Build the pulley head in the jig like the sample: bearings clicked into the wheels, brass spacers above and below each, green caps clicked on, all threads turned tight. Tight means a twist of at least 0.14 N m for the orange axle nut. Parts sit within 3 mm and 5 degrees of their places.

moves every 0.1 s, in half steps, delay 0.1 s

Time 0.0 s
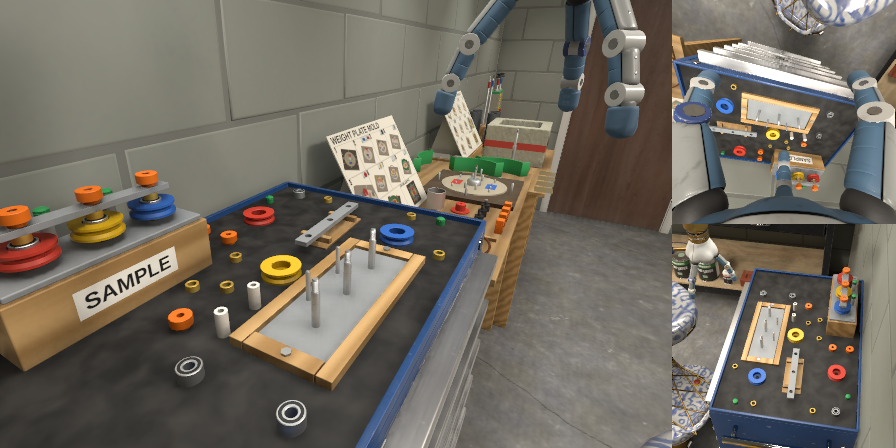C524 R544504337500600500429500430142t500418647i571541647m429541647e601448279

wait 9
R499500498
R490506491500502500500t500506500i495497500m505497500
R480514480500506500500t500512500i490494500m510494500
R468524465500510500500t500511500i490494500m510494500
R455532453500514500500t500509499i491495499m509495499
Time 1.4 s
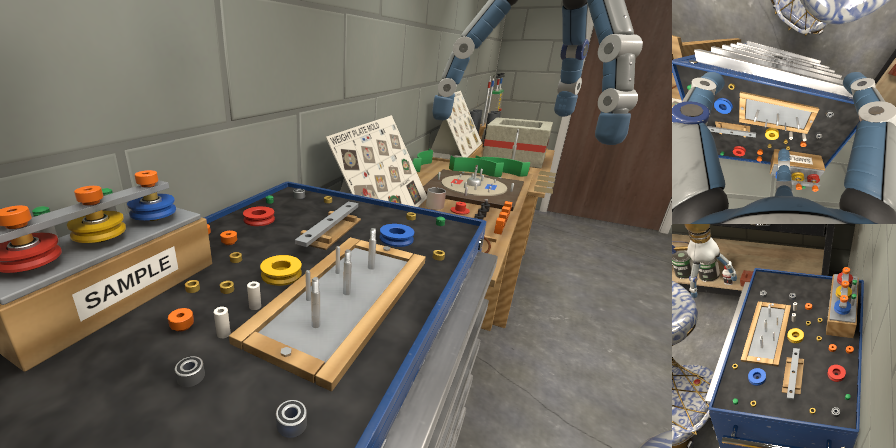C524 R542505335500600500427500431135t500424647i565538647m435538647e601448279

R443540440500518500500t500506500i491495500m509495500
R435546435500520500500t500505500i490495500m510495500
R431548430498520501500t500506500i490494500m510494500
R431548430499520503500t500507500i490494500m510494500
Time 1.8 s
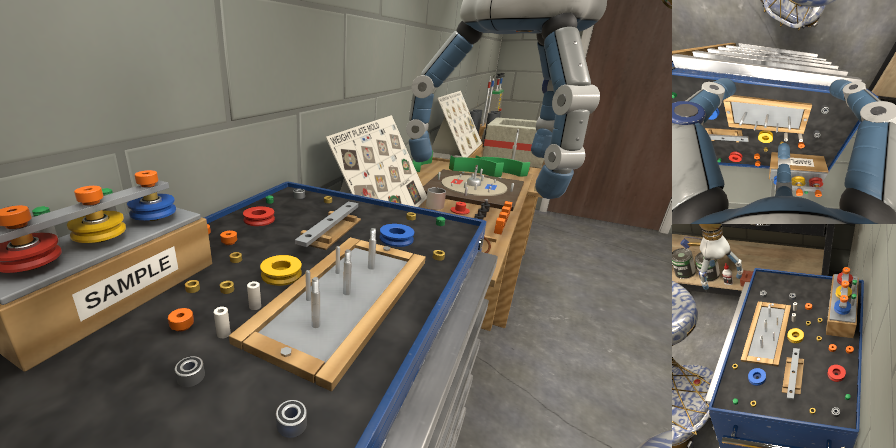C524 R531513323501600500419501441110t500434647i554531647m446531647e599448280

R433548429499522503500t500508500i490494500m510494500
R432548427499522503500t500508500i490494500m510494500
R430548428498522501500t500508500i490494500m510494500
R430548428498520501500t500508500i490494500m510494500
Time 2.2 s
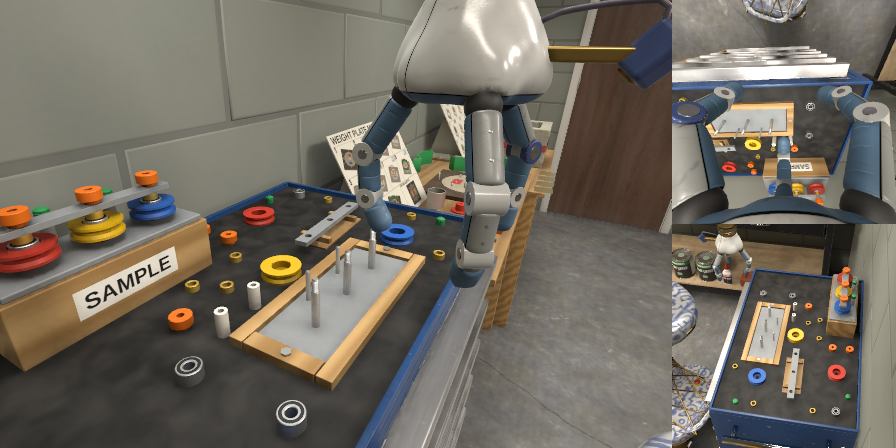C524 R517523309501600500411500454086t500444647i542524647m458524647e593448285

R431548430499520503500t500509500i489494500m511494500
R432546432499520503500t500510500i489494500m511494500
R441538441499518503500t500512500i491495500m509495500
R455530455501514502500t500512500i495497500m505497500
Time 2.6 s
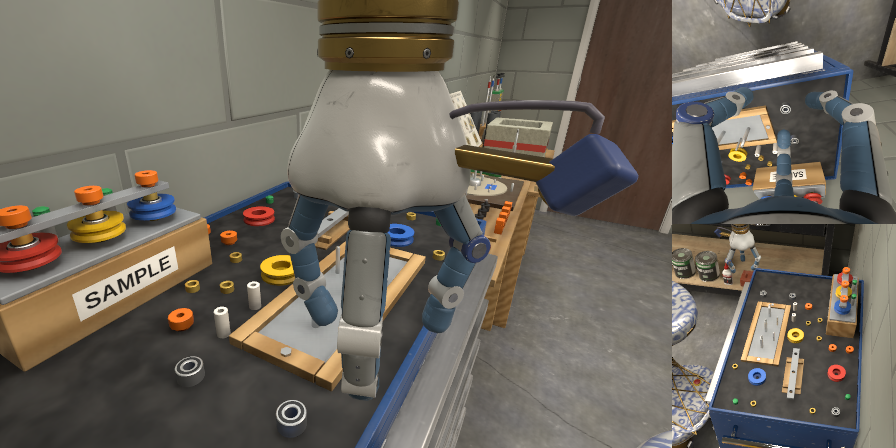C524 R503533294501600500405501468059t500455647i529517647m471517647e581451294

R472520470501508502500t500512500i497498500m503498500
R482512481498506501500t500502499i496498499m504498499
R490506491t500508497i488493495m512493495
R494504496t500505500i500499500m501500500
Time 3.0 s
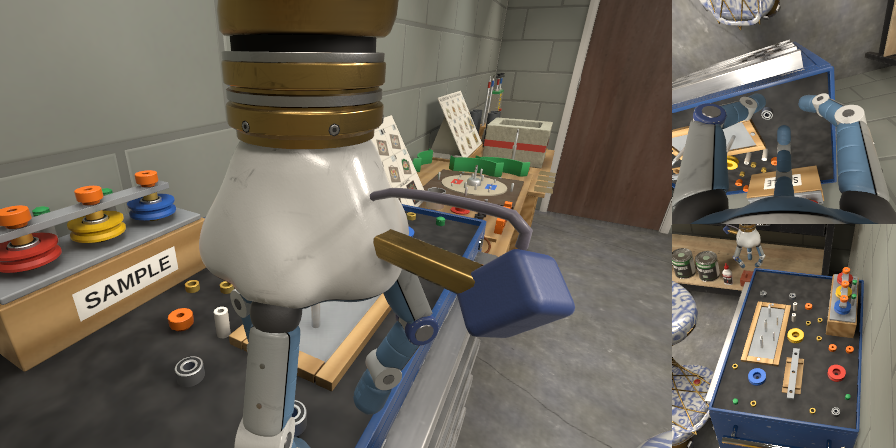C524 R496538287501600500403501475042t500468647i524514647m476514647e573454296

Rt500503501i503501501m497501501
Rt500501501m494503502
hold
Ri501501500
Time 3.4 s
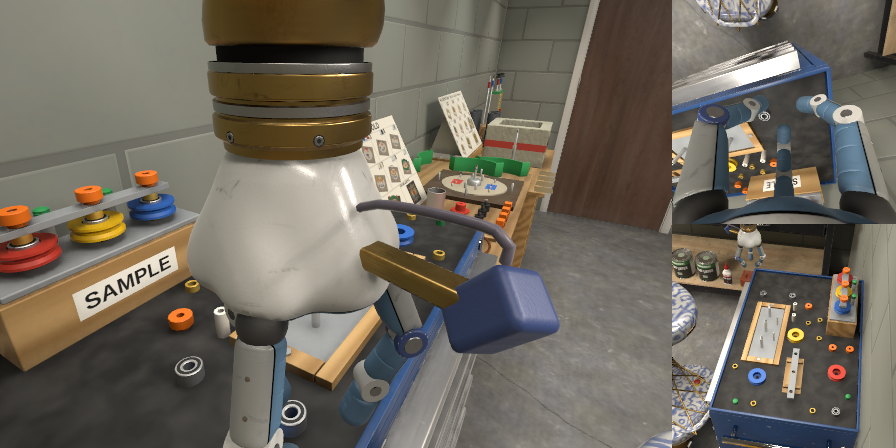C524 R495539286501600500403500475037t500472646i522512646m478513646e572454296

Rt500501500
R500488500e501490504
R500472500e501474504
R501462502e501460502
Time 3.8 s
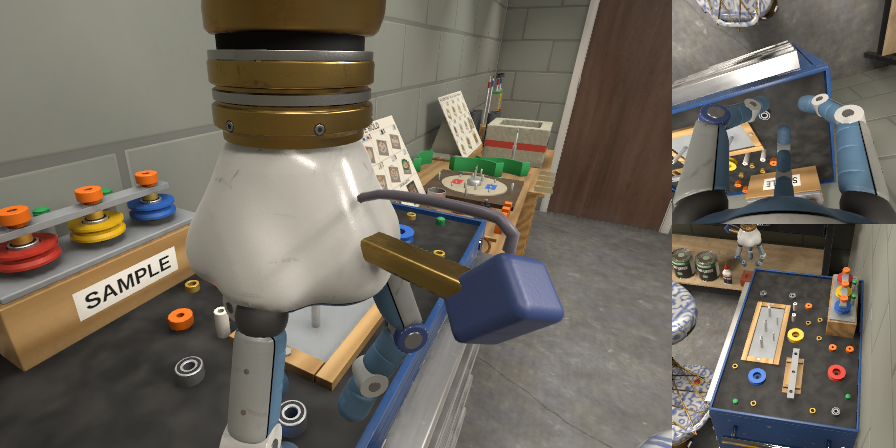C524 R495537286500600500403500475038t500473646i523513646m477513646e573454296

R500462500e501458502
R500472500e501470502
hold
hold
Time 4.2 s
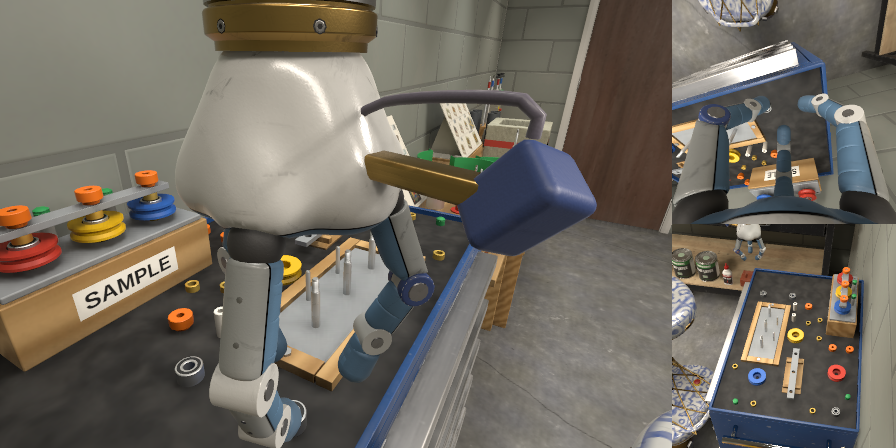C524 R495530286500600499403500475038t500473646i523513646m477513646e573446297

hold
hold
hold
B502497502
B507489507
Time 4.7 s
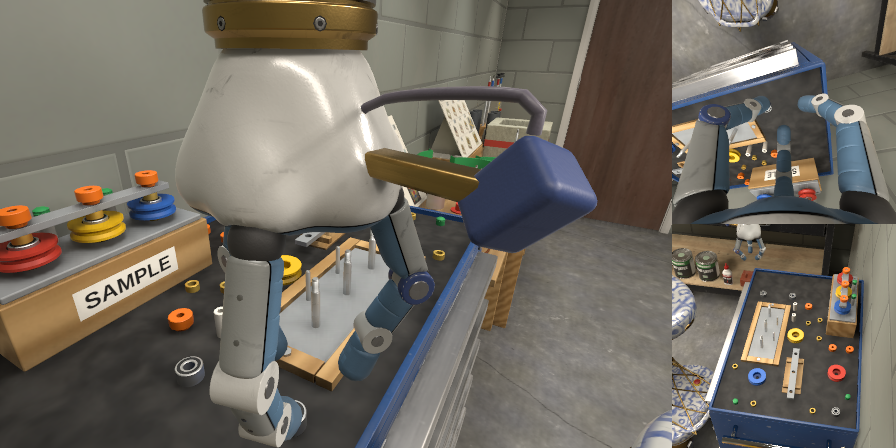C524 R495530286500600499403500475038t500473646i523513646m477513646e573446297

B514478515
B521467522
B527459527
B531452531
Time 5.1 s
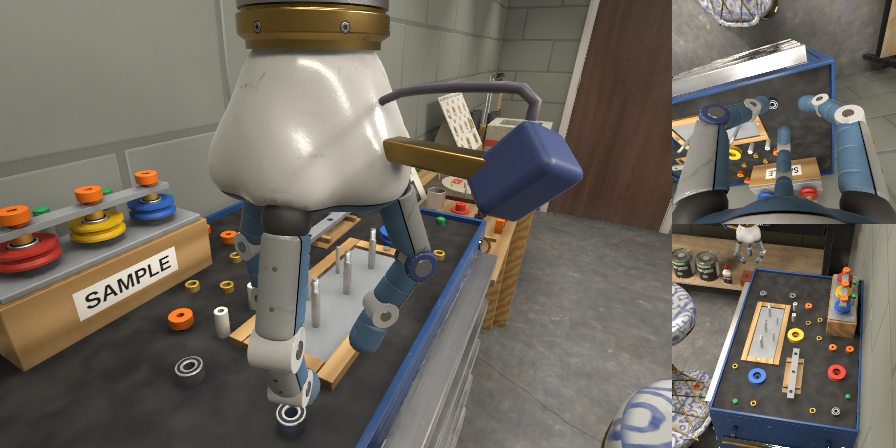C524 R497530292500600500404500471038t500473646i523513646m477513646e574446305

B535447535
B537444537
B538444538
B536446536
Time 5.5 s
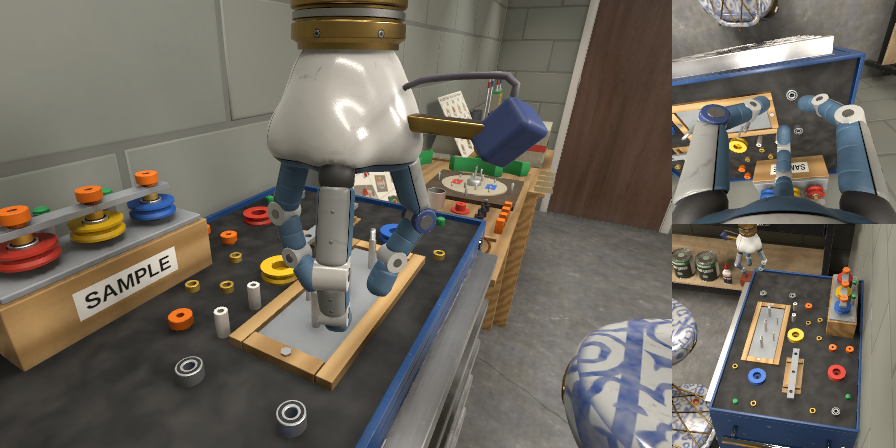C524 R501530307500600500408500461038t500473646i523513646m477513646e576446326

B534449534
B529456530
B524463525
B518471519
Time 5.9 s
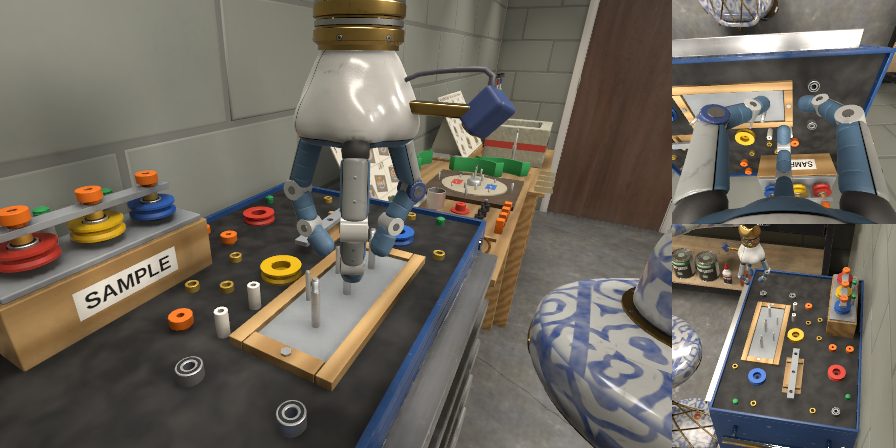C524 R503530320500600499412500453038t500473646i523513646m477513646e576446347

B512481512
hold
hold
hold
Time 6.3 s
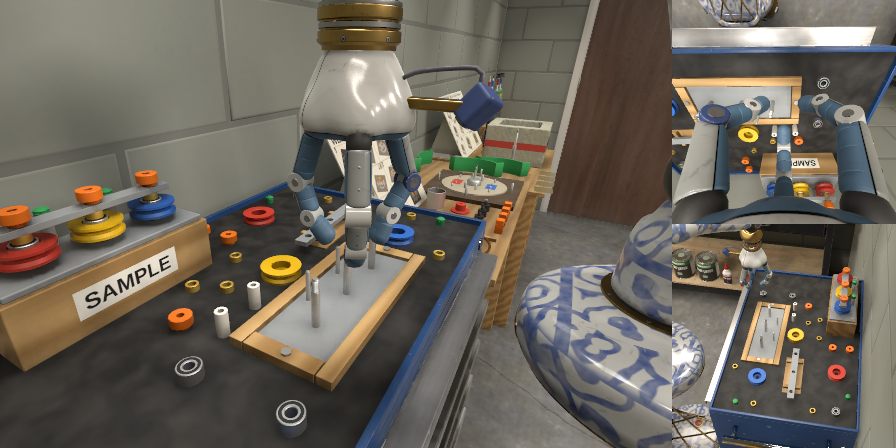C524 R503530324501600499413500450038t500473646i523513646m477513646e575446355

hold
hold
hold
hold
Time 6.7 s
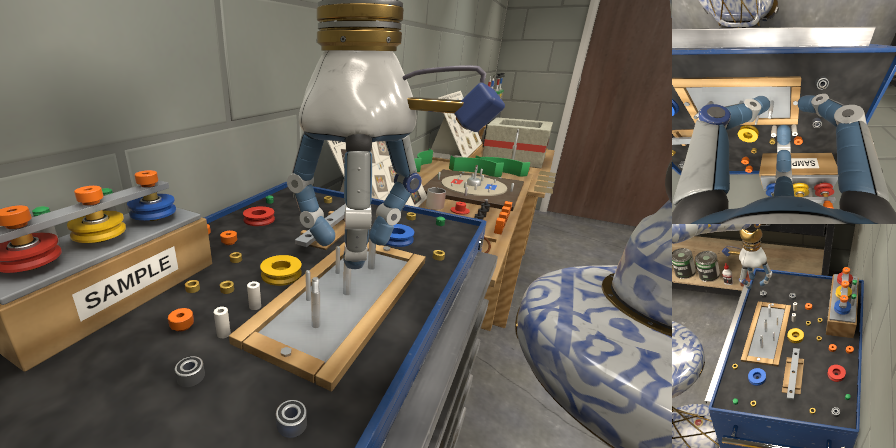C524 R503530324501600500413500450038t500473646i523513646m477513646e575446355

R495510491
R487522483
R478540470
R470550460
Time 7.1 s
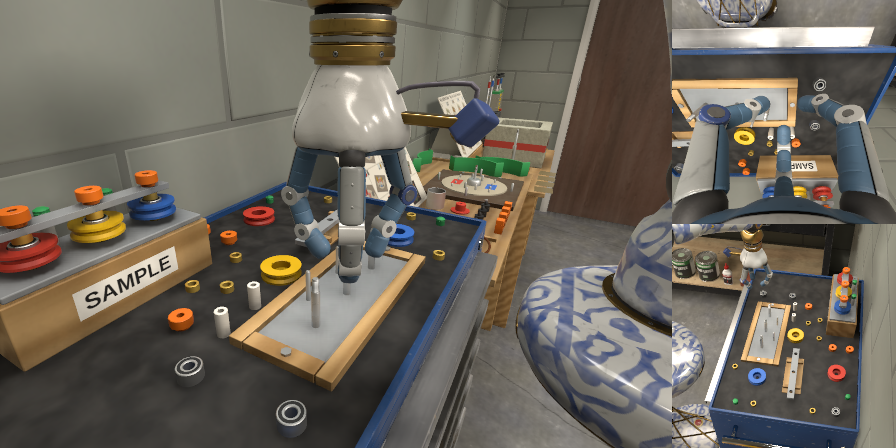C524 R501533321501600500413501450038t500473646i523513646m477513646e572447355

R466558455
R465560453
R471554457
R476544464
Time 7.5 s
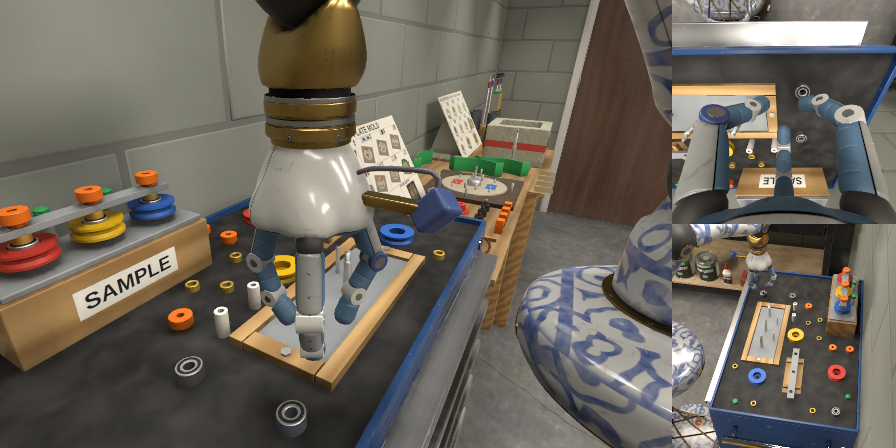C524 R494546312501600500413501450038t500473646i523513646m477513646e560454353

R482532475501498502500
R489522483
R493510492
R496504495498500501500
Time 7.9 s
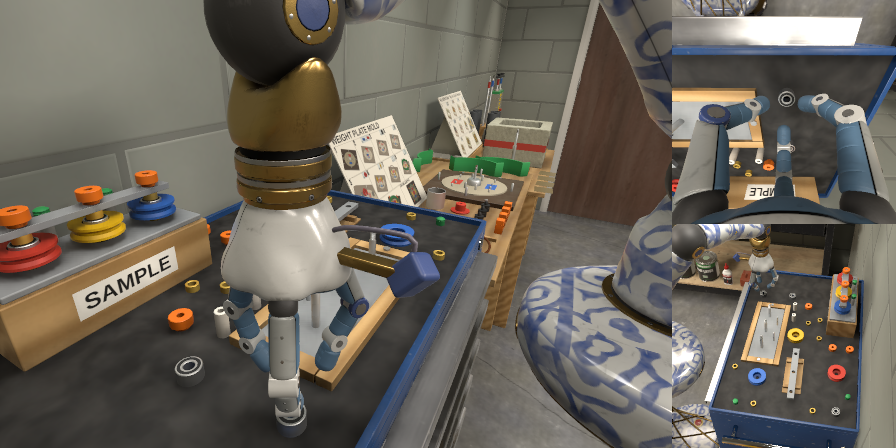C524 R491552307501600501414501449038t500473646i523513646m477513646e553459350

hold
hold
hold
R500508500
R500518500
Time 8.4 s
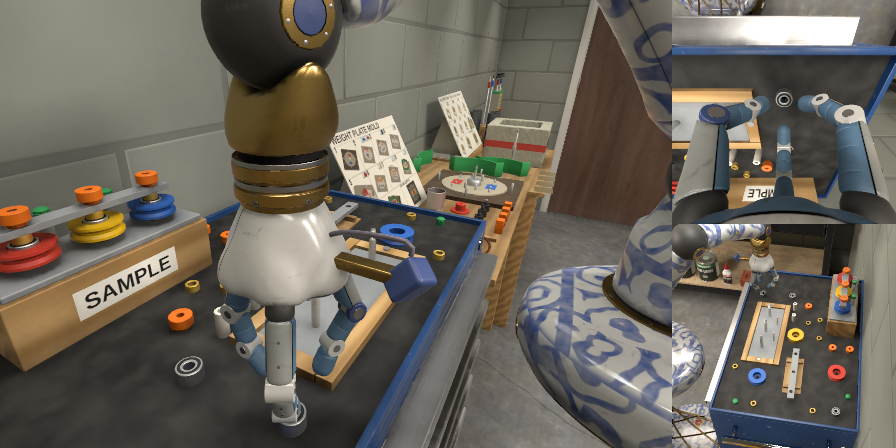C524 R491552307501600500414500449038t500473646i523513646m477513646e553460349

R500526500
R500526500
R500526500
R500528500
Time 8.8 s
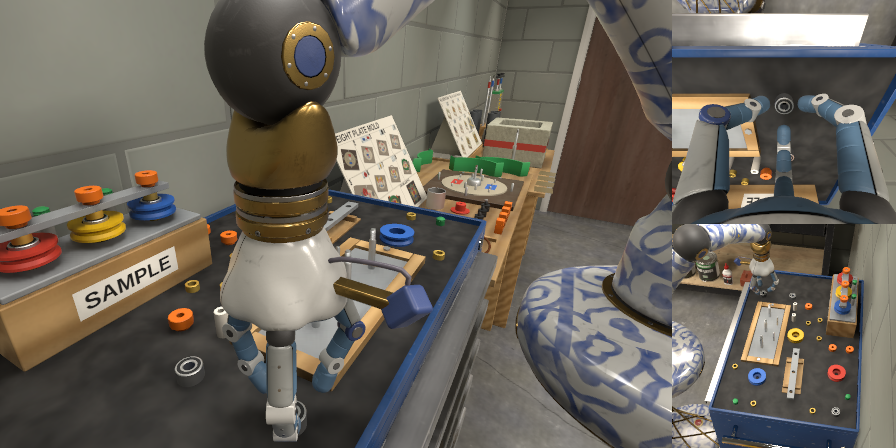C524 R491558307501600500414501449038t500473646i523513646m477513646e551461349

R502526499
R502520499
R500512500
R500506500
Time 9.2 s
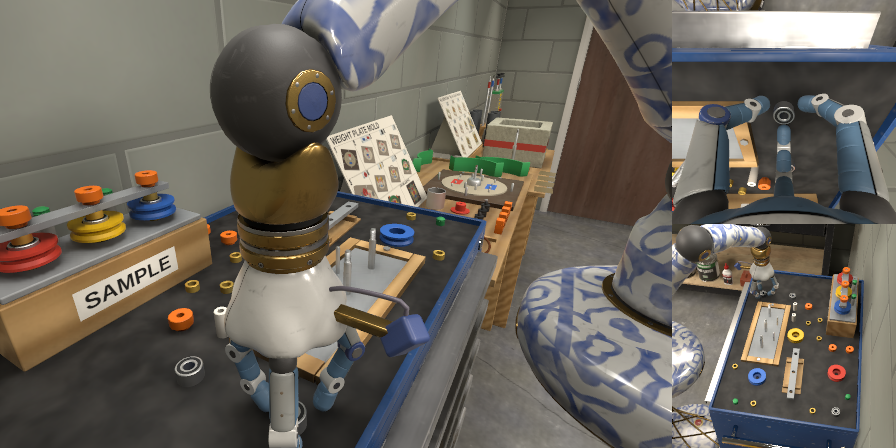C524 R491563306501600500414501449038t500473646i523513646m477513646e549463349

R500502500
hold
hold
R500502500
hold
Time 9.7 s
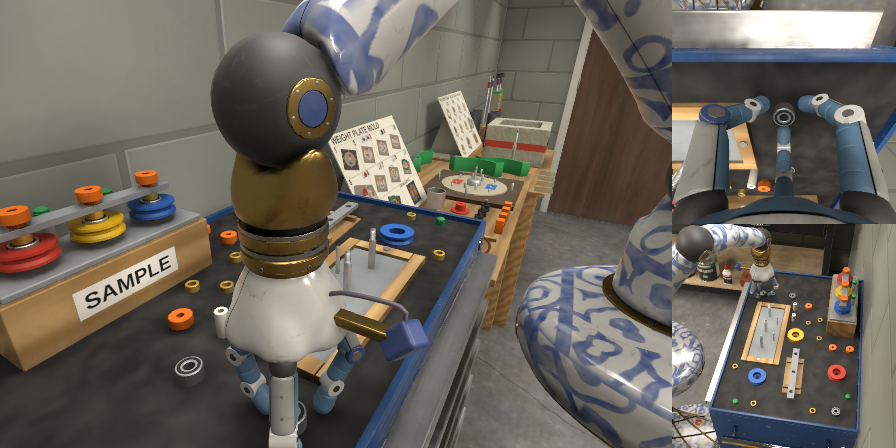C524 R491563306501600500414501449038t500473646i523513646m477513646e549463349

R500502500
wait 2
R500496500
R500492500
hold
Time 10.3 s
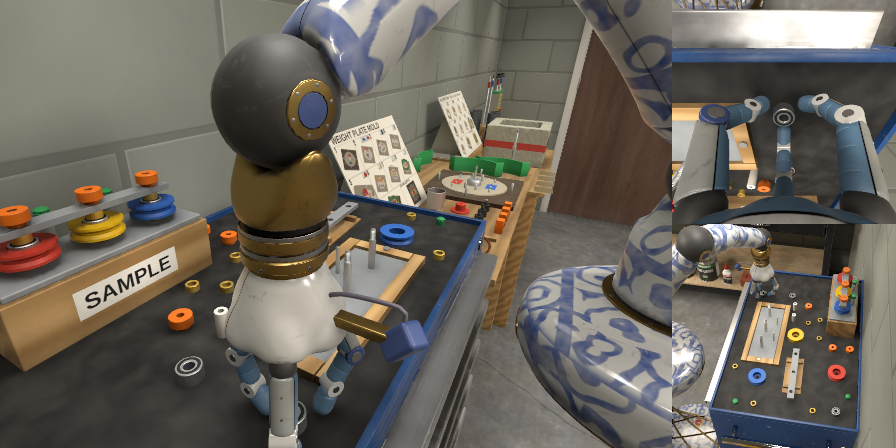C524 R491563306501600500414500449038t500473646i523513646m477513646e549463349

hold
hold
Rt500504500i496498500m504498500
hold
Rt500504500i496498500m504498500
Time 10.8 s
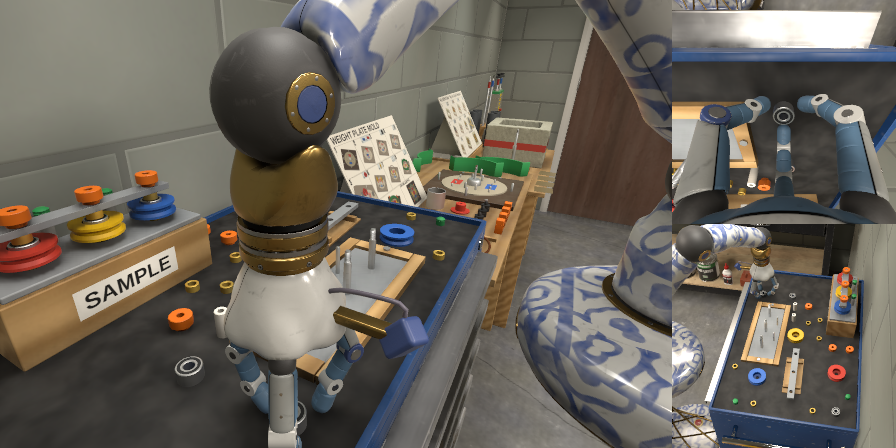C524 R491563306501600500414500449034t500475646i522513646m478512646e549463349

Rt500504500i496498500m504498500
Rt500504500i496498500m504498500
Rt500504500i496498500m504498500
Rt500504500i496498500m504498500
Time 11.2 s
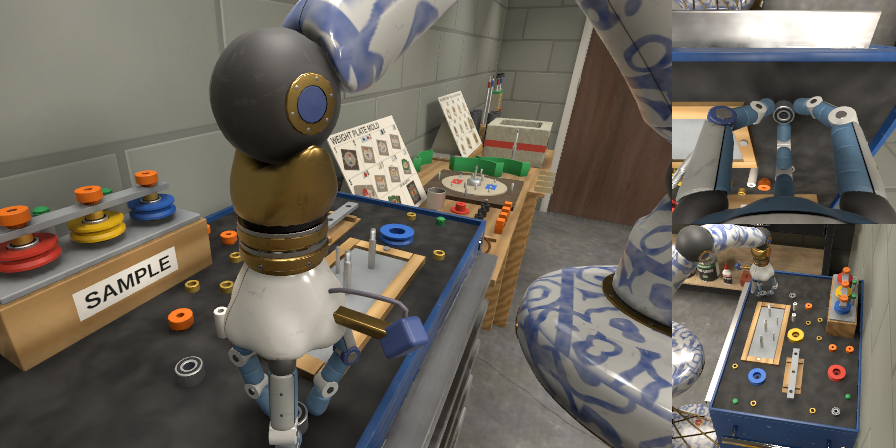C524 R491563306501600500414501449024t500480646i517510646m482510647e549463349

Rt500499500i496497500m500499500
Rt500502499i497498498m503498498
Rt500505497i494496496m507495496
R501494502t500506498i495498497m507497497
R501484502t500504498i497499498m505498498
